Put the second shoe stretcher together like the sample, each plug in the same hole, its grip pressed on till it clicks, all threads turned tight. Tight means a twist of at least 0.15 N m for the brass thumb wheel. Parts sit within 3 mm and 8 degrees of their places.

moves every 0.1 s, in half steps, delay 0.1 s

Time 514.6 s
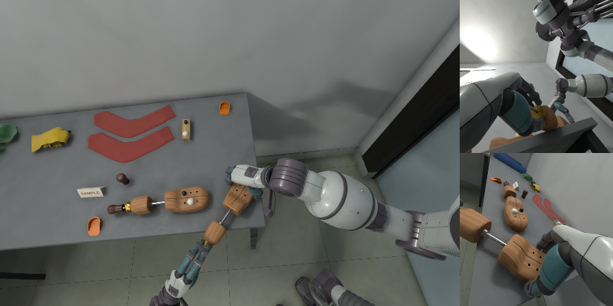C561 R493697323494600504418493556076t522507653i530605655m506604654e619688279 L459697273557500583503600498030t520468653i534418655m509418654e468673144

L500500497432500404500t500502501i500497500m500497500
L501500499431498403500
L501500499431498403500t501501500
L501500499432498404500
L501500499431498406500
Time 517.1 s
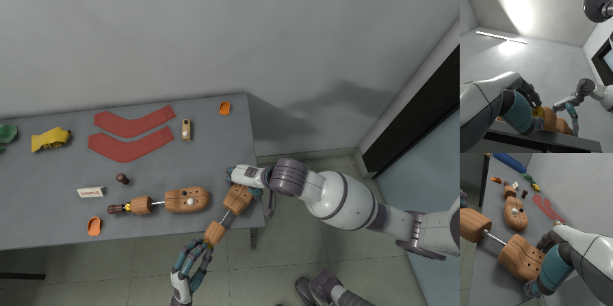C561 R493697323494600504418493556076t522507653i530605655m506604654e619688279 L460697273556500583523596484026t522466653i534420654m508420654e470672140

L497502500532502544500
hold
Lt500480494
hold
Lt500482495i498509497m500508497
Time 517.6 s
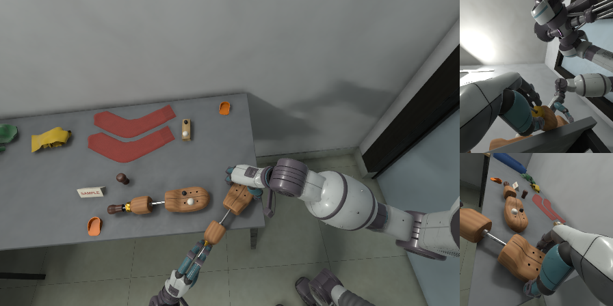C561 R493697323494600504418493556076t522507653i530605655m506604654e620688279 L459697273556500583495600503026t522466653i534420654m508420654e468674145

L499500499503500503500t500492498i499504499m500504499
L499500499506500506500t500501500i501500500m500501500
L500500500486500480500i500499500m500499500
L500500500457502441500i500499500
L501500499438502413500t500500499m500499500
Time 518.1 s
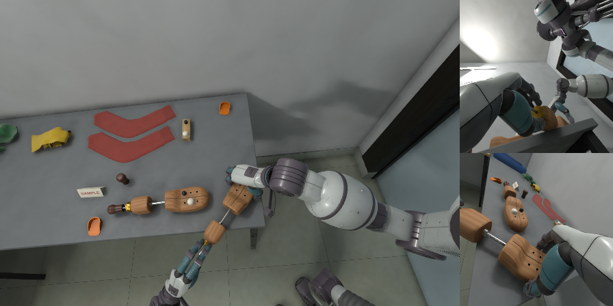C561 R493697323494600504418493556076t522507653i530605655m506604654e619688279 L459697273557500582511599492030t522469653i534419654m508418655e470673142

L501500499432500404500t500501500i500498500m500498500
L500500497431498403500t501502500i500498500m500498499
L501500499431498403500
L501502499431498403500t500500501i500498500m500498500
L501502499431498403500i500498500
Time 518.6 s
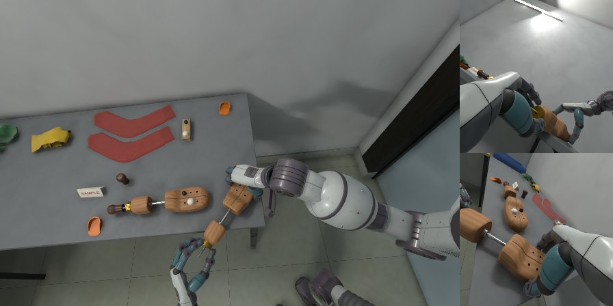C561 R493697323494600504418493557076t522507653i530605655m506604654e619688279 L459697273558500581572547449034t522470653i534416654m508416654e471663124

L501502499431498406500
L503500500431498406500t499499500i499500500m501500500
L504500499435500413500t499496500i500504500m501503500
L504500499443500424500t499494500m501504500
L501500501450502434500i500499500m500504500
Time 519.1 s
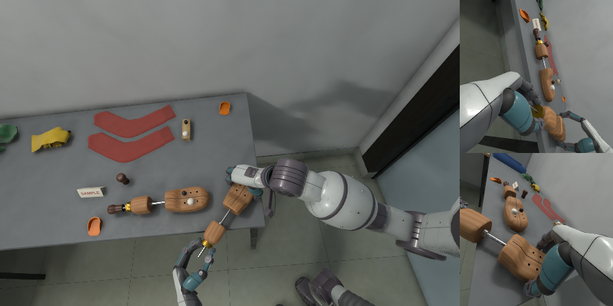C561 R493697323494600504418493556076t522507653i530605655m506604654e619688279 L459697273557498582571451450032t521468653i534416655m509416654e455642112

L501500501464502454500t501496499i499501500m500501500
L497498500482502481500t502486496i499508498m499505498
L500500500508500517500t503476492i498514496m499510495
L500500500532500547500t503475492i498514496m499511495
L500502497546500564500t503475492i498515496m500512496
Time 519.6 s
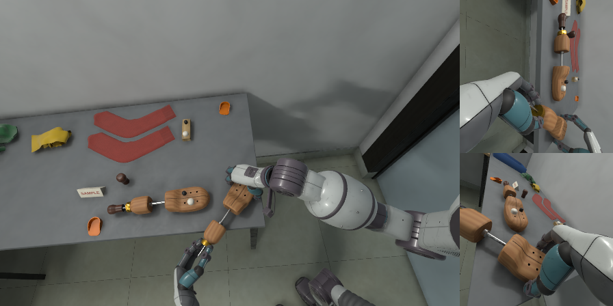C561 R493697323494600504418493557076t522507653i530605655m506604654e619688279 L460697273557500582564437456026t521464653i534417654m508418653e447636113

L497500500557498579500t503474492i498516496e618590489
L497500500565498590500
L500500497569498594500t503475492i498515496e604596530
L499500499571498596500t503477492i498513496m499510496
L499500499571498596500t502479494i498512497m500508497
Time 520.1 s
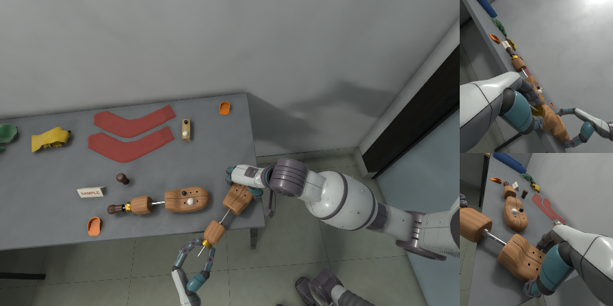C561 R493697323494600504418493556076t522507653i530605655m506604654e620688279 L459697273557501582579526445026t521464653i534418655m509419654e472658117

L499500499571500596500t502481494i498511497
L499500499571500596500t502482495m500507497
L499500499569502597500t502483495i499510497
L500500500569502597500
L497500500566502592500t502487497i499507498m500505498
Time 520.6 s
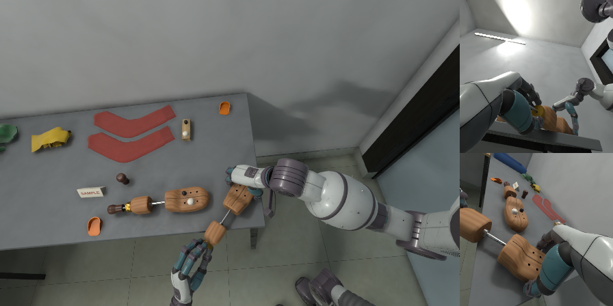C561 R493697322494600504418493556076t522507653i530605655m507604654e620688279 L460697273556501583521597485026t521465653i534418654m509419654e474673139

L499500499546504562500t501495499i499502500m500501500
L499498499518504524500t500499500i500499500m500499500
L500498497481504474500t499500500i500499500e513498482
L501500499450502431500i500499500m500498500
L501500499436500408500t500500499i500498500
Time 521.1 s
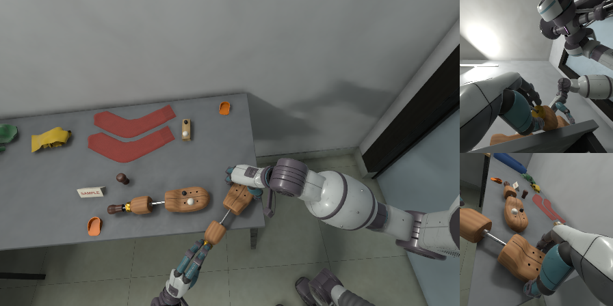C561 R493697323494600504418493556076t522507653i530605655m507604654e620688279 L459697273557501582516598488030t520468653i534417655m509418654e473674141

L501500499434500403500t501502499i500496500m500497500
L500500497432500404500t502501499i500497500
L500500497431498403500i500499500
L501500499429498404500t502500500
L501500499431498406500
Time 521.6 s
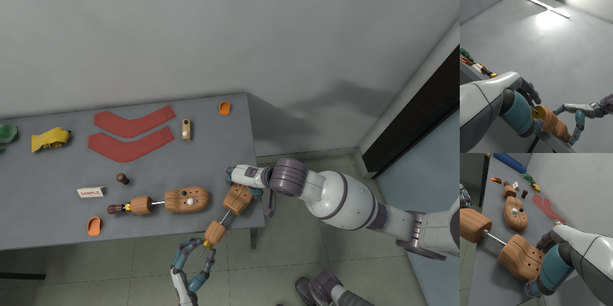C561 R493697323494600504418493556076t522507653i530605655m506604654e620688279 L459697273558499582578532445035t521470653i534414655m509415654e472659119

L501500499431498406500t500499500
L503502500432498407500t500500501i500502500m500501501
L503500500438500416500t500497501i500505500m500504501
L501500501445502426500t500496500i500505500m500504500
L500500500453502440500t500495500i500505500m500505500
